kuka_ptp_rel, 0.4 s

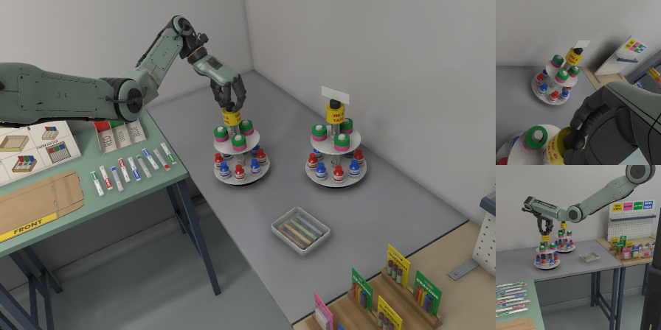R joints -12 49 52 -38 -106 92, 758 21 284, -1 0 -100, 1 -100 0, 32, tips 19 29 148, 31 81 150, 8 80 150, -13 51 68. Torso joints 827. Base. Camera -107 -656 893, 63 47 -62, 50 -85 -14

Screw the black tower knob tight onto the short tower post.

PTP_REL {A1 1.45, A2 -10.96, A3 20.91, A4 3.73, A5 9.94, A6 -29.71}
GRIP(33.5)
SET_thumb({thumb_x 0.9, thumb_y 1.6, thumb_z 0.0})
SET_index({index_x 0.0, index_y 1.4, index_z 0.0})
SET_middle({middle_x 0.0, middle_y 1.6, middle_z 0.0})
SET_ring({ring_x 0.0, ring_y -2.5, ring_z 10.2})
